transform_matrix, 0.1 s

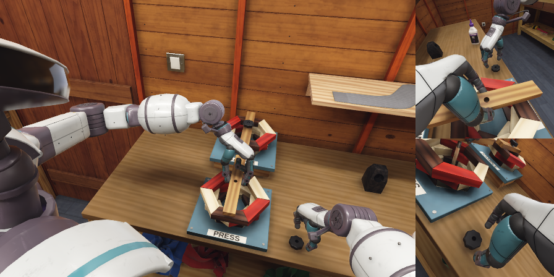R 621 -304 54, 0 0 -100, 65 76 0, 39, tips 22 17 153, 21 99 154, 8 54 93. L 602 -42 159, -34 -16 -93, -44 90 1, 21, tips 21 -28 153, 23 -83 155, 9 -56 79. Base. Camera 3 -376 839, 63 49 -60, 62 -78 1
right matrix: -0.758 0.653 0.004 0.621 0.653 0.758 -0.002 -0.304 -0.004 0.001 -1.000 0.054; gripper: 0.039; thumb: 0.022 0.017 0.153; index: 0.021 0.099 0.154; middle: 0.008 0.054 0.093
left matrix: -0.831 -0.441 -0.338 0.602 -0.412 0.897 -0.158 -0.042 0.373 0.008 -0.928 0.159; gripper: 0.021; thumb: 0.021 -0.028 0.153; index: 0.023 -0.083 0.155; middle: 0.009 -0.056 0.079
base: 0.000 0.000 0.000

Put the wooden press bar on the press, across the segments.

right matrix: -0.758 0.653 0.003 0.621 0.653 0.758 -0.001 -0.304 -0.003 0.001 -1.000 0.054; thumb: 0.022 0.016 0.153; index: 0.022 0.100 0.154; middle: 0.009 0.054 0.092
left matrix: -0.816 -0.441 -0.374 0.602 -0.404 0.898 -0.176 -0.043 0.413 0.008 -0.911 0.158; gripper: 0.006; thumb: 0.022 -0.041 0.150; index: 0.025 -0.070 0.151
